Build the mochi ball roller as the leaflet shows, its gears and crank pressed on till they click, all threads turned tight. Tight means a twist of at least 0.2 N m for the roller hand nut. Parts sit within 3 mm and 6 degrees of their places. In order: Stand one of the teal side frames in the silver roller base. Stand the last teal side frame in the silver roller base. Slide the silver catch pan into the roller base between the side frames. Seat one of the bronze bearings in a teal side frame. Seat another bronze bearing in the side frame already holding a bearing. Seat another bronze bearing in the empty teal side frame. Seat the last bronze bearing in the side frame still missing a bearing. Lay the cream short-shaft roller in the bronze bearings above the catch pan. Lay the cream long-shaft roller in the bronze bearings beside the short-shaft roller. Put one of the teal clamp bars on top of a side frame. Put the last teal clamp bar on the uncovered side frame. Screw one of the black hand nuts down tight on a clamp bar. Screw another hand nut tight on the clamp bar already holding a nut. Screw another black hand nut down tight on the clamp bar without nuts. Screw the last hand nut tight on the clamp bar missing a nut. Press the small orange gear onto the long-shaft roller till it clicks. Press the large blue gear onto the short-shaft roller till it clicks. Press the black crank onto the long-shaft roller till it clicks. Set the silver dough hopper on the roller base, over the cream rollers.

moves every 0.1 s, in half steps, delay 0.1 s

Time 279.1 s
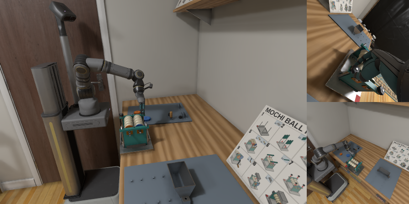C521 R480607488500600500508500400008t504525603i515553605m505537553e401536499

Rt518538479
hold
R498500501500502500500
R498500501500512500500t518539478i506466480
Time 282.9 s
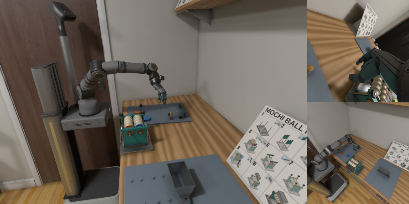C521 R513601507498600497553498415022t512516604i513563605m505537562e423546504

R591548565502450499500
R588556565503450498500
R583564560503450498500
R578572555503450498500
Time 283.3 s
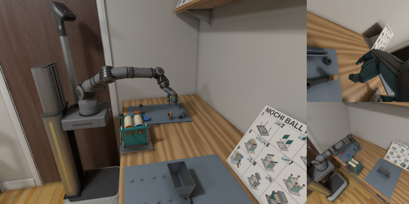C521 R529611519499600499577500436022t512516604i513563605m505537562e434556508

R564578544503454498500
R548580532503460498500
R529570518503472498500
R516552507501484497500
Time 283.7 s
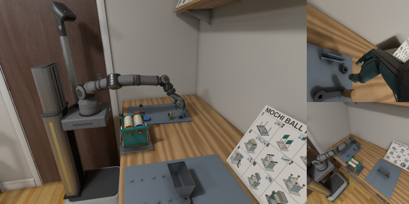C521 R539624525499600500590501457022t512516604i513563605m505537562e440567511

R506530503
hold
hold
hold
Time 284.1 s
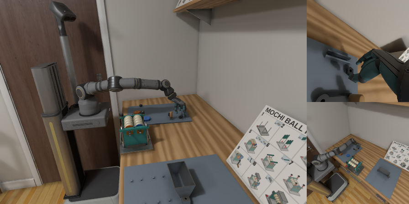C521 R540628526500600500591500460022t512516604i513563605m505537562e440569511

R499498498
R499500498
R499510498
R500522500e502516496
R500530500
R500530500
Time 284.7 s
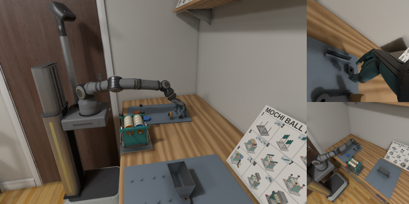C521 R539631526500600500591500460022t512516604i513563605m505537562e441571510

R500522500
R500516500
hold
hold
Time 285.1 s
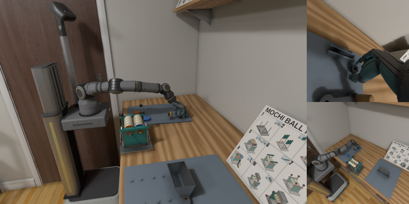C521 R540635526500600500591500460022t512516604i513563605m505537562e441572510

hold
R500500500
hold
Rt500505500i500495500
hold
Rt500505500i500494500
Rt500504500i500494500
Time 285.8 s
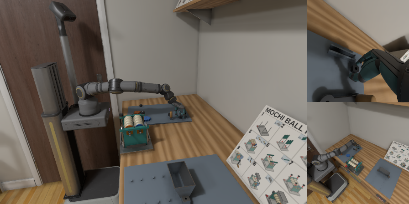C521 R540635526500600500591500459016t512520604i513559606m505537562e441572510

Rt500504500i500494500
Rt500501500i500497499
Rt501506499i501493498m500500499
Rt501511497i502488496m500500497
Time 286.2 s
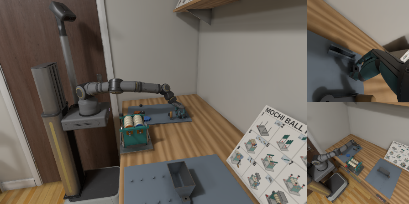C521 R540635526500600500591500459013t512521605i512556606m505537562e441572510

Rt501514496i502487496
Rt502515496i502487496m500500497
Rm500500497
hold
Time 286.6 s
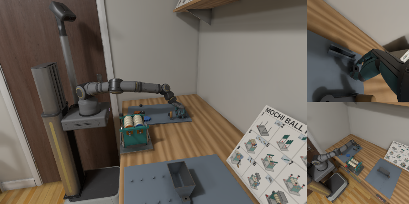C521 R540635526500600500591500459011t513522604i513555605m505537558e441572510

Rm500500497
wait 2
Rm500500498
R497498499
hold
R499498498m500501498
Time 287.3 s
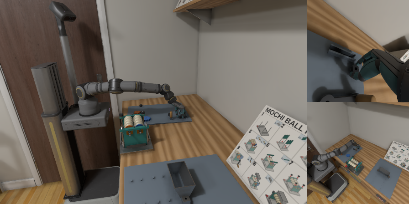C521 R539635526500600500591500459011t513522604i513555605m505537554e441572510

hold
hold
hold
R500480500
R498456497
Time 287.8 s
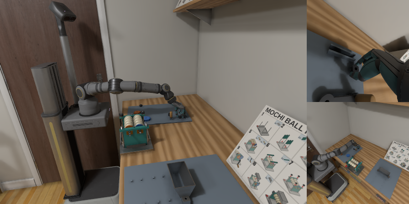C521 R539634525500600500591500459012t513522604i513555605m505538552e441572510

R491422492
R480402481501502502500
R461402460501508502500
R444418440499512503500
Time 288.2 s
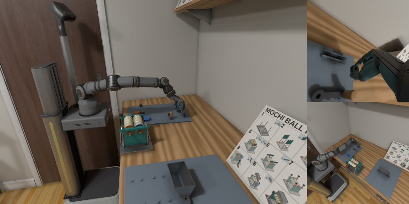C521 R536619522500600500591500458012t513522604i513555605m505538552e437564507

R431440424499516503500
R423458418499518503500e430454443
R418470413499518503500
R416474410499518503500
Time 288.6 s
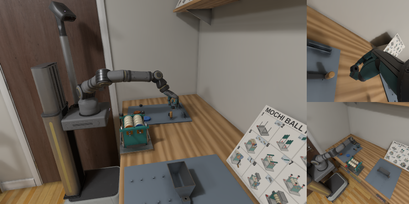C521 R523610508499600500586500449012t513522604i513555605m505538552e424554497

R412478408499518503500
R412478408499516503500
R412478408499516503500
R413478409501514502500
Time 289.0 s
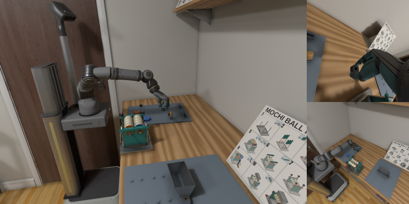C521 R507606492498600499580501440012t513522604i513555605m505538552e408547491

R413478409501514502500e412480479
R411478410501512502500e411486482
R412478412501510502500e412490488
R411478413500510500500e413492493
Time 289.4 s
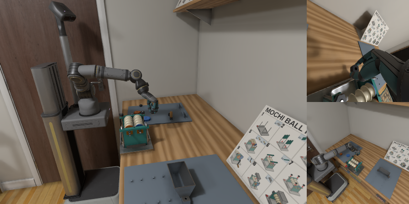C521 R490602476498600500575501434012t513522604i513555605m505538552e392544488

R410478411500510500500
R408478412500508500500
R405482412500508500500
R404486414500508500500
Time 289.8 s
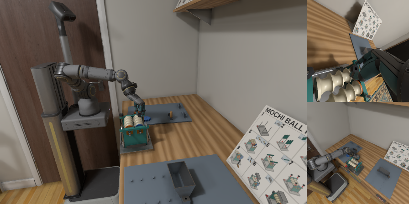C521 R473598460499600500572501430012t513522604i513555605m505538552e376543488

R407494422500510500500
R417502432500510500500
R440512452500512500500
R462520471500510500500
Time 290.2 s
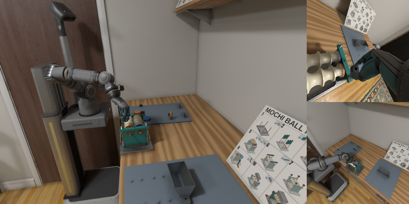C521 R458598447500600500567500426012t513522604i513555605m505538552e364546489

R483516487
R494508497
R500502500500502500500
hold
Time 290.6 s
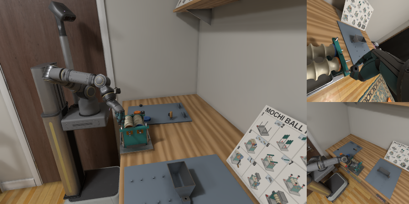C521 R455600445500600500565500424012t513522604i513555605m505538552e362546490

hold
hold
R504498502
R507500505
R506504503
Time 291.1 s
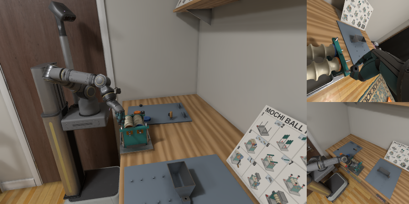C521 R455600446500600500565500424012t513522604i513555605m505538552e363546490

R504508502
R501510502
R501510502
R503510501
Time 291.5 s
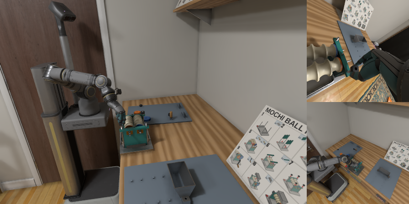C521 R456602446500600500565500424012t513522604i513555605m505538552e363546489

R503510501
R503512501
R500512500
R502512499
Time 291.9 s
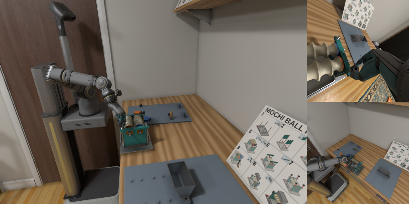C521 R456604446500600500565500424012t513522604i513555605m505538552e363546489

R502510499
R503508501
R503508501
R503506501
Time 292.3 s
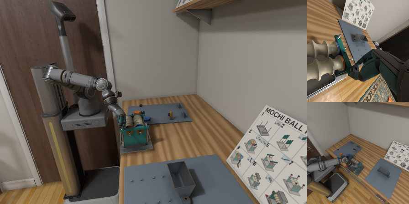C521 R456605446500600500565500424012t513522604i513555605m505538552e363546489

R503506501
hold
hold
R502502499500526500500
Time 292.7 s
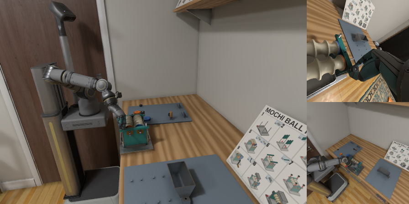C521 R456606446500600500565500424012t512522604i513555605m505538552e363546489

R502502499500554500500
R503502501498584501500e567456519
R503502501498602501500
R502502499500614500500
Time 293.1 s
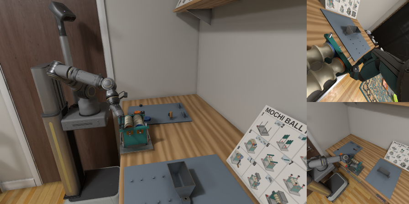C521 R456606446500600501526501403012t511522604i513555605m505538552e373540491

R502500499500618500500
R502500499498614501500
R503502501498602501500t504514496i501489497e588528484
R501502502499578503500
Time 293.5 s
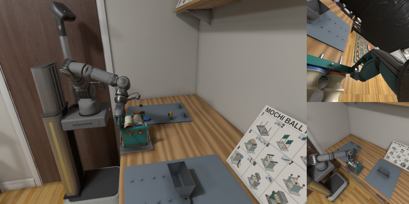C521 R456606446501600500457500410012t511522604i513555605m505538552e391540491

R501502502499554503500
R500502500499530503500
hold
R502502499
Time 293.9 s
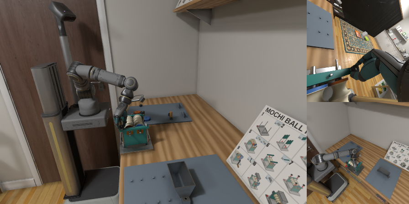C521 R455606446500600500436500423011t512523604i512555605m505538552e397543489

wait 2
Rt503510498i502490498
Rt501504499i501497499
Rt500499500i500501500
Rt500499500
Rt500498500i499502500
hold
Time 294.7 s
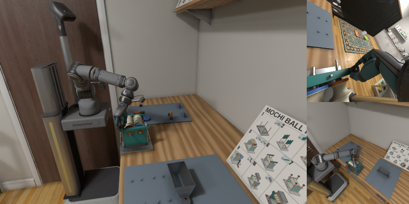C521 R456606446499600500436499423015t511520604i512558605m505538552e397544489

R502500503i500501500
R510496513
R514494524t501500500m500499504
R501494530
R483496526m500499504
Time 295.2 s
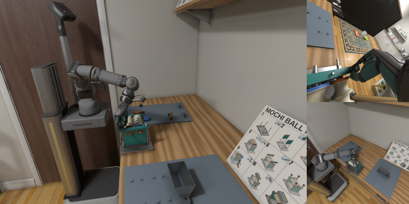C521 R457606448499600500436499423019t512520604i512565606m505537554e397543490

R465498504502500499500i501492499
R466498478i501491499
R484500461i500497499m500500501
R509500460i500501500m500500502
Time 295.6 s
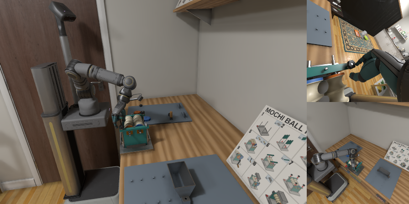C521 R452605447500600500436500423015t512520604i513558605m505537557e393541490

R529500467m500499503
R541500474t505504500m500500502
R544502496t509508500m500500502
R539502524t508510500
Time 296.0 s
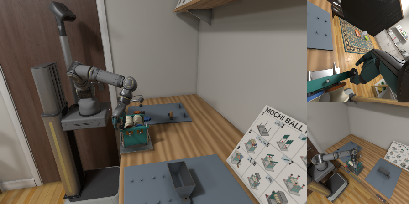C521 R456605442500600501436500423020t510515605i513559605m505536560e399545488

R517500541t502504500
R492498542t499500500m500500502
R471498533e467480507
R461500529
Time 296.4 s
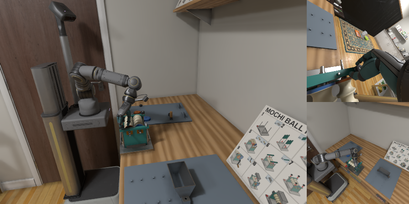C521 R459606447500600500436500423017t514521604i514565606m505536561e398543490

R460500507i499491499
R465500479i500490499
R484500461i500496500
R509500460i499500500
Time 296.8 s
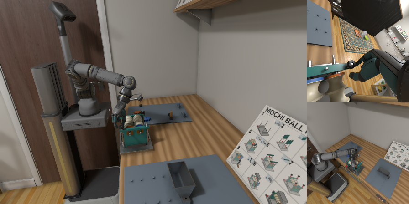C521 R452606448500600500436500423014t513520604i513558605m505536562e393541490

R529500467i500502500
R541500474
R544502496t508507500
R538502522t508509499
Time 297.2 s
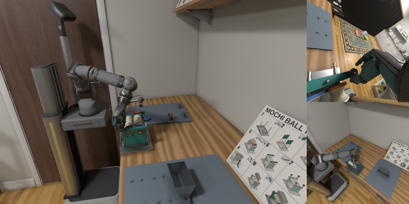C521 R456605442500600501436500423020t510515605i513559605m506536562e399546488

R517500541t503504500
R492498542t500501500
R471498533t498499500
R461500529i499496500
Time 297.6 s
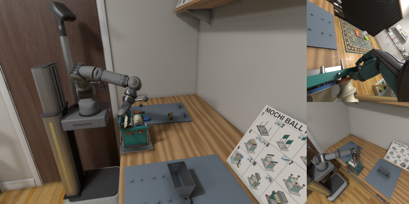C521 R459606447500600500436500423017t514521604i514565606m505536562e398543490

R458500508i499491499e463484503
R465500479i499490499
R484500461i500496499
R509500460i500501500
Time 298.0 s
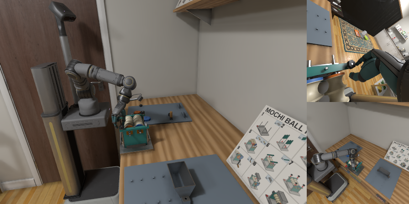C521 R452606448500600500436500423014t513520604i513558605m506536562e393541490

R529500467
R541500474
R544500496t508508500
R539500524t507510500
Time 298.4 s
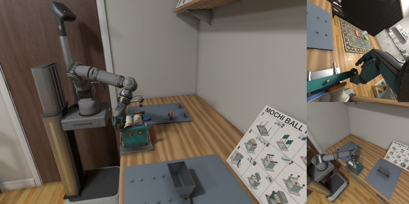C521 R456606442500600501436500423021t510514605i513559605m505536562e399545488

R517500541t503504500
R492500542t499500500
R471500533
R461500529
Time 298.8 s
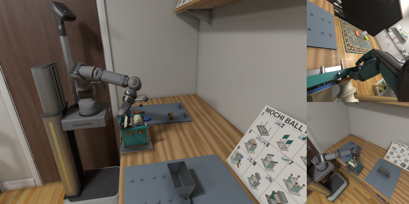C521 R459606447500600500436500423017t514521604i514565606m505536562e398543490

R458500508i499491499
R465498479t500499500i500490499e470496496
R484500461i500496500
R509500460i500500501
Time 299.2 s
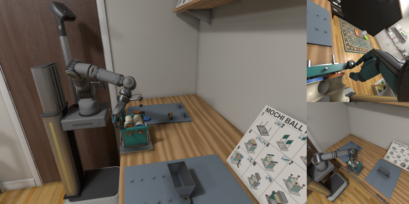C521 R452606448500600500436500423014t513520604i513558605m506536562e393542490

R529500467i500502500
R541500474
R544502496t508508500
R538502522t507510499
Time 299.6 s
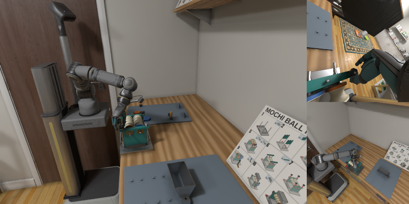C521 R456606442500600501436500423021t510514605i513559605m505536562e399546488

R519500540t503504500
R492498542t499500500
R472498535
R461500529i499496500
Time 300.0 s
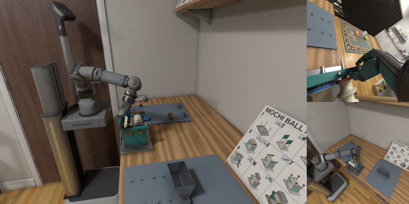C521 R459606447500600500436500423017t514521604i514565606m505536562e398543490

R458500508t499498500i499491499
R465500479i500490499
R484500461i500496499
R509500460i500501500
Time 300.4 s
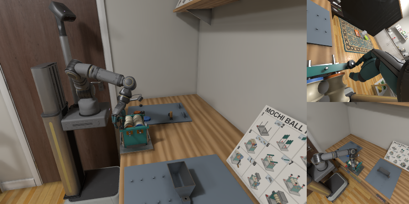C521 R452606448500600500436500423015t513520604i513557605m505536562e393541490

R529500467
R541500474
R544500496t508508500e533524490
R538500522t507510500
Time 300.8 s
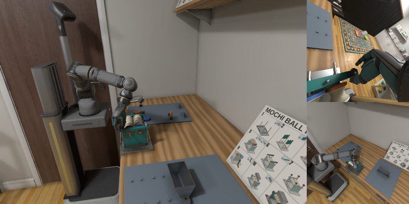C521 R456606442500600501436500423020t510515605i513559605m505536562e399545488

R517500541t502504500
R495500540t499500500
R487500526
R489500518
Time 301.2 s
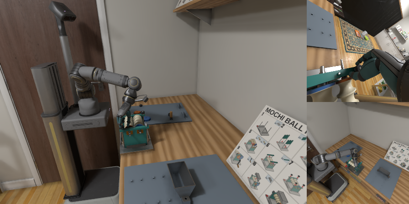C521 R459606447500600500436500423016t514522604i514564606m505536562e399544489

Rt498497500i499492499
Ri499490499
Rt498496501i499488499
Ri499486499
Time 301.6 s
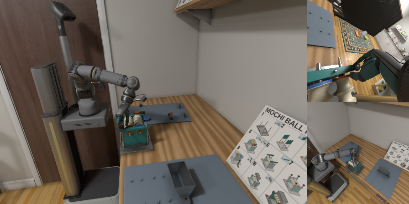C521 R458606448500600500436500423019t513521604i513567606m505536562e398544489

R501500509i500484498
R490502515t499497500i501483497
R477502520i501482497
R467500503i502481497
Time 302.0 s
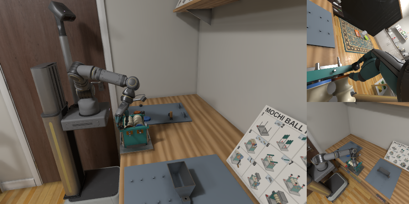C521 R456606449500600500436500423019t512518605i511564606m506536562e396542490

R466498478t500501500i502484497
R487498461t501502500
R509500460i500502500
R529502467i499510502
